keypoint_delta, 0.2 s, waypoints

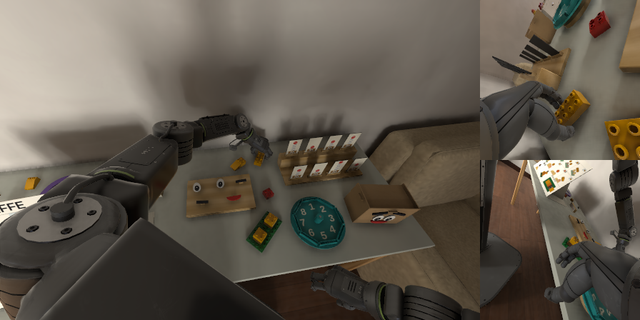R 212 560 41, -1 100 0, -82 0 58, 47, tips 13 9 104, 20 68 105, 5 69 105, -9 34 55, -18 32 50. L 89 627 545, 9 97 24, -94 0 34, 40, tips 13 -12 105, 20 -65 105, 5 -65 105, -9 -34 55, -18 -33 50. Base. Head 31 50. Camera 1406, 0 77 64, 100 0 0

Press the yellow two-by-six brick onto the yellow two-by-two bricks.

R500500500t500499500i500500500m500500500r500500500l500500500 L501502500506501498492501504t500496500i500505500m500505500r500500499l500500500 B500500500
